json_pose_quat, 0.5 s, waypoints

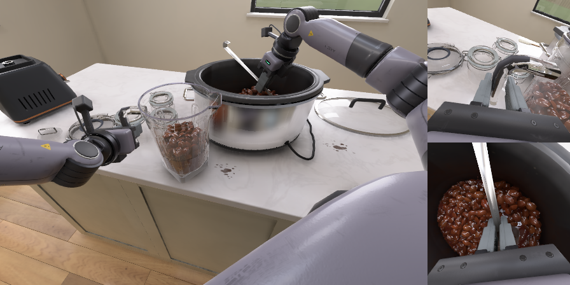R 565 -475 158, 37 6 -93, 16 -99 0, 11. L 588 -50 130, 79 -48 -38, -48 -87 8, 29. Camera 130 -42 441, 65 -37 -67, -50 -87 0
{"right": {"position": [0.565, -0.475, 0.158], "rotation": [0.017, -0.978, -0.077, -0.191], "gripper": 0.011}, "left": {"position": [0.588, -0.050, 0.130], "rotation": [0.171, 0.809, -0.187, 0.530], "gripper": 0.029}}

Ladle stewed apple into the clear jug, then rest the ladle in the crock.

{"right": {"position": [0.601, -0.469, 0.156], "rotation": [0.019, -0.970, -0.077, -0.229], "gripper": 0.000}, "left": {"position": [0.588, -0.050, 0.129], "rotation": [0.175, 0.809, -0.190, 0.529], "gripper": 0.000}}
